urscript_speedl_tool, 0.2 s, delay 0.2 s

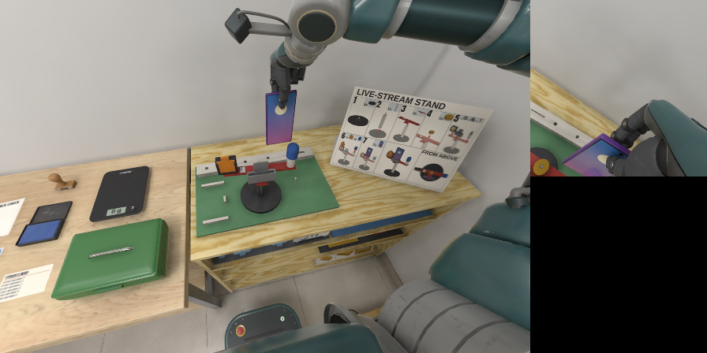R 35 253 405, 0 100 1, -18 -1 98, 3, tips 15 36 124, 23 53 126, 6 54 125, -10 43 56, -22 41 51. Base. Head -13 53. Camera 634, 0 80 60, 100 0 0

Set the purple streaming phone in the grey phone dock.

speedl(in_tool([0.104, -0.127, 0.097, 0.01, 0.00, 0.02]), a=5)
rq_move(255)
set_thumb([0.000, 0.000, 0.000])
set_index([0.000, 0.000, 0.000])
set_middle([0.000, 0.000, 0.000])
set_ring([0.000, 0.000, 0.000])
set_little([0.000, 0.000, 0.000])
set_base([0.000, 0.000, 0.00])
set_head([0.00, 0.00])
